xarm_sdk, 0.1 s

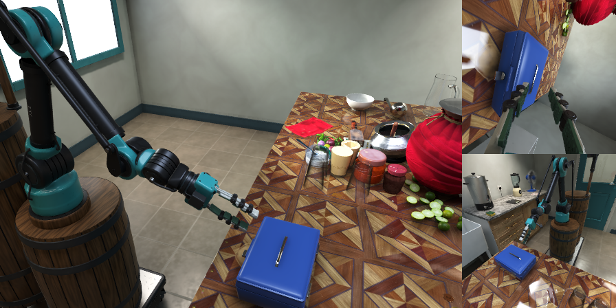R 916 -70 939, 88 8 -48, 47 4 88, 44. Camera 1101 -688 1510, -30 81 -51, 94 34 0
arm.set_servo_cartesian([916.0, -70.3, 938.7, 118.5, 0.0, 95.3])
arm.set_gripper_position(321)

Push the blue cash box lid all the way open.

arm.set_servo_cartesian([922.4, -69.1, 951.9, 118.0, 0.0, 95.3])
